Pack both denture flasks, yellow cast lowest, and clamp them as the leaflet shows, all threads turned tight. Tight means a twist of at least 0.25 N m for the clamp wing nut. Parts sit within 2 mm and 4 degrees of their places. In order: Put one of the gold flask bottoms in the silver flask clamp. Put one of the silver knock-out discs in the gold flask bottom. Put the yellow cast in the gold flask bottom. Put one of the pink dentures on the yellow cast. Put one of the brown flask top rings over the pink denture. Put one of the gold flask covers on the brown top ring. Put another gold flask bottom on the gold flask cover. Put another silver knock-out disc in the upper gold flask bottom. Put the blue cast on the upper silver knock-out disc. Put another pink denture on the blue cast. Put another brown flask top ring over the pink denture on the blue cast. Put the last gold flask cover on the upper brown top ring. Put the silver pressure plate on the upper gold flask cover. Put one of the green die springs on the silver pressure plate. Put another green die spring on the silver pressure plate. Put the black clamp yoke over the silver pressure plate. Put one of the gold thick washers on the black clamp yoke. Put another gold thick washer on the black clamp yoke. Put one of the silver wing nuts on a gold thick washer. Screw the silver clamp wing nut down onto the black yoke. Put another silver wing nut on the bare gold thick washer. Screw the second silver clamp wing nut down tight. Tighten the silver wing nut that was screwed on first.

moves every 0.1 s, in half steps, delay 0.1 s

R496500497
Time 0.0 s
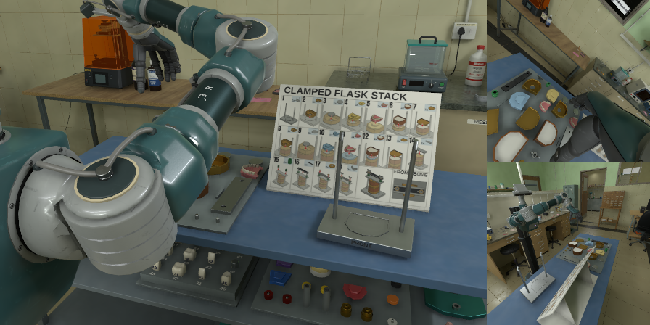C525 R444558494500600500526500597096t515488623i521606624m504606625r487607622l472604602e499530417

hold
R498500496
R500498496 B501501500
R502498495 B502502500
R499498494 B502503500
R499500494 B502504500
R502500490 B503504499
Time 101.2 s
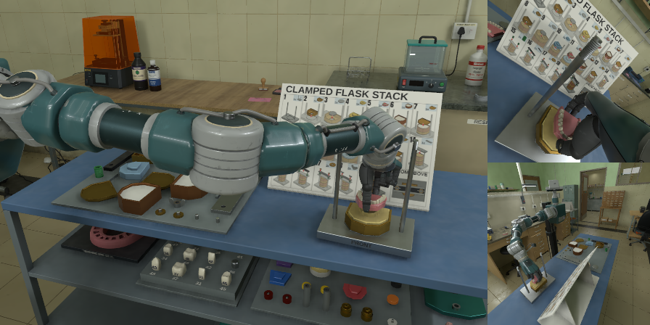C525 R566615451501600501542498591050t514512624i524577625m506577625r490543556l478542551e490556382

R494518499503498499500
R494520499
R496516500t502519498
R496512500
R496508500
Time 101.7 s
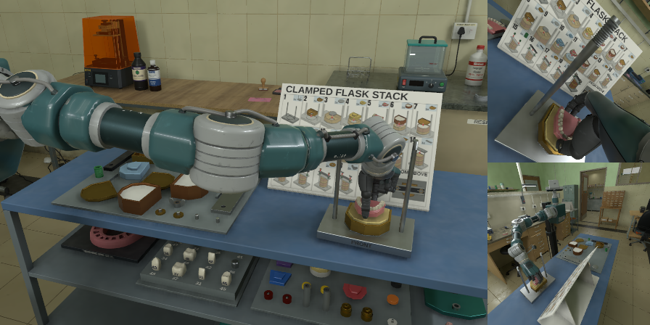C525 R566619451501600503541497591050t514512624i524577625m506577625r490543556l478542551e491556382

R495504497
hold
R495498497
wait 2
Rt501509499i500496499m500496499
Rt499500500i500499500m500499500
Rt500499500i500501500m500501500
Rt500498500i500502500m500502500
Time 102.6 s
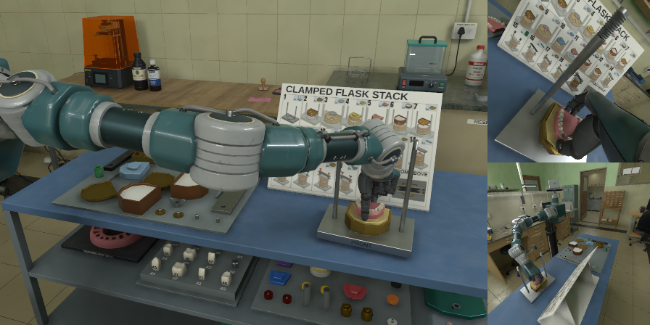C525 R566620451501600502541497591052t514511624i524578625m506578625r490543556l478542551e491556383

Rt500499500i500502500m500502500
Rt500498500i500503500m500503500
Rt501493500i500507500m500507500r500498503l500499503
Rt501493500r500497504
Rt501495500m500505500r500499505l501498506
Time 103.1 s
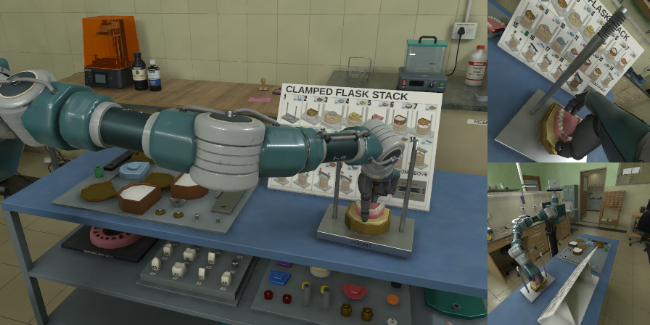C525 R566620451501600502541497591062t515507624i524584625m506584625r490542557l478541552e491556383

Rt500501500r500499503l500499504
Rt500502500r500500502l500500503
Ri499501500r500500502l500500502
R496490500r500500502
R496476500r500500502
R494462499497500501500r500500502l501500501
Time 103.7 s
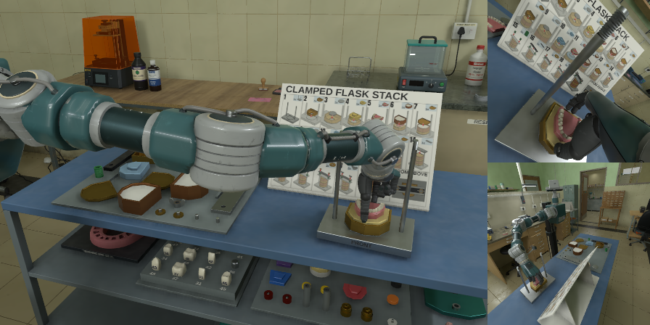C525 R566620451501600503541497591066t515506624i524587625m506587625r490541563l478540558e491556382

R494454499496500503500r500500502
R494460499r500500502l500500501
R496476498497500501500l500499501
hold
hold
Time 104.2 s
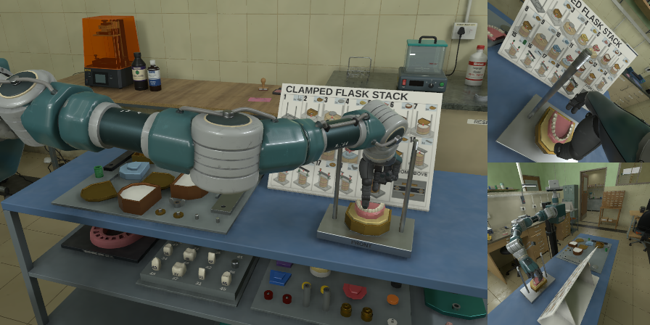C525 R566612451500600501541499591067t515506624i523587625m506587625r490540566l478539559e491555382

R496498500
R496492500t500498500i500503500m500503500
R496466500t500493500i500508500m500508500
R494434499t500487500i500513500m500513500
R494404499t500485499i500514500m500515500
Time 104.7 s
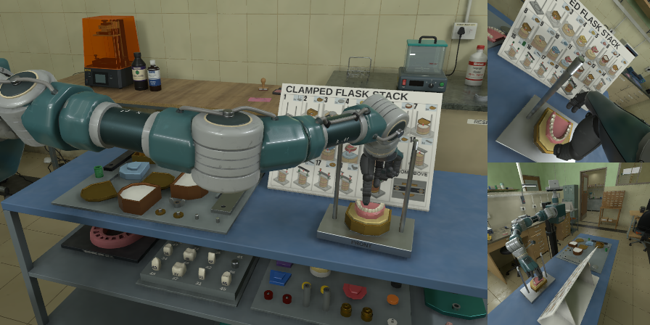C525 R566608451500600500541500591075t515502624i523592625m506592625r490540566l479539560e491555382

R494390499m500511500
R496382500i500504499
R495382502
R489384504500498500500
R478390509500492500500
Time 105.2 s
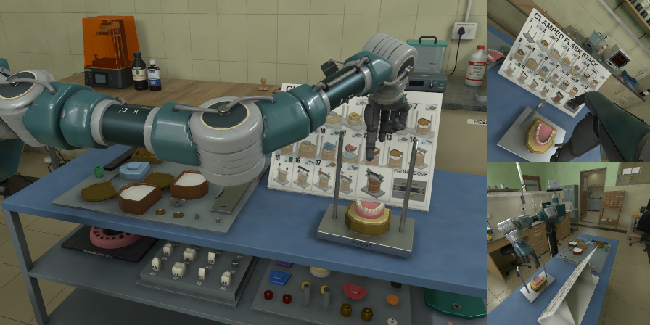C525 R566580451500600500541499591096t515489623i523601626m506605625r490540566l479539560e491553384

R449420522499480502500
R421454535499468502500
R404484543500462500500
R399494545500460500500
R398500547500460500500
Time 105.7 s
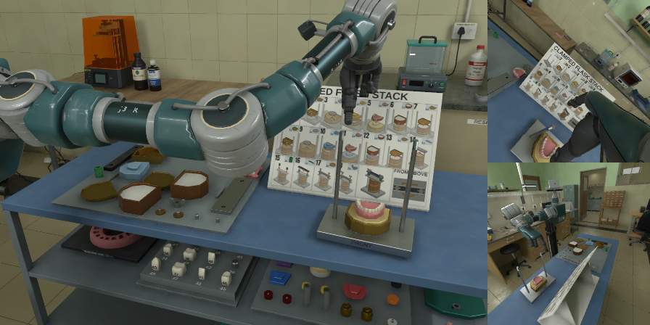C525 R550566459500600500520499598096t515489623i523600626m506605625r490540566l479539560e492551386

R398504547499460502500
R398512547501460503500
R398522547501458503500
R401538546502460501500e499508502
R404550543502462501500e498510504
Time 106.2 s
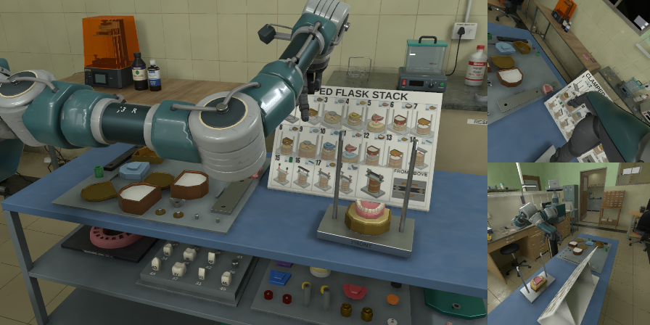C525 R525569471500600500485500599096t515489623i523600626m506605625r490540566l479539560e492551384

R407560542501462503500
R407564542501462503500
R407568542500464500500
R410566541502464501500
R410566541502464501500
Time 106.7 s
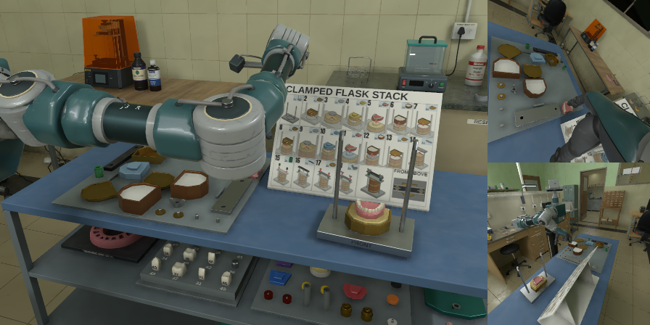C525 R503584482501600500455501589096t515489623i523600626m506605625r490540566l479539560e492552386

R410566541501464503500
R410564541500464500500
R410564539500464500500
R410564539502464501500
R410566539502466501500e508482571
